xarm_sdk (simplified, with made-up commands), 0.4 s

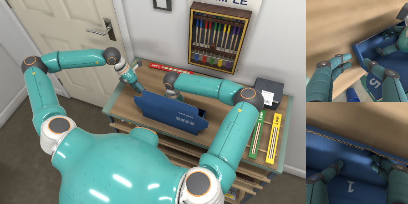R 408 -12 878, -3 -2 -100, 34 -94 0, 66, tips 0 -42 146, 12 41 146, -12 41 147. L 427 149 954, 6 -43 -90, -49 -80 35, 27, tips 0 23 145, 12 -21 146, -12 -21 146. Base. Camera -128 -234 1855, 48 29 -83, 39 -92 -9
right.set_servo_cartesian([407.8, -12.1, 877.6, 179.8, 2.2, 19.9])
right.set_gripper_position(446)
right.move_thumb(0.0, -42.2, 145.7)
right.move_index(11.5, 41.0, 146.4)
right.move_middle(-11.5, 41.1, 146.7)
left.set_servo_cartesian([426.6, 148.8, 954.5, 158.9, -14.6, -25.8])
left.set_gripper_position(181)
left.move_thumb(0.0, 22.8, 145.2)
left.move_index(11.5, -21.2, 146.4)
left.move_middle(-11.5, -21.0, 146.1)
base.move(0.0, 0.0, 0.0)

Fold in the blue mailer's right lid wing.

right.set_servo_cartesian([407.4, -13.0, 869.6, 181.1, 3.0, 20.1])
right.set_gripper_position(454)
right.move_thumb(0.0, -42.4, 145.7)
right.move_index(11.5, 42.7, 148.4)
right.move_middle(-11.5, 40.5, 146.7)
left.set_servo_cartesian([415.3, 174.1, 966.8, 153.8, -34.7, -46.0])
left.move_thumb(0.0, 22.6, 145.2)
left.move_index(11.5, -21.3, 146.2)
left.move_middle(-11.5, -21.9, 146.0)
base.move(0.0, -0.1, 0.0)
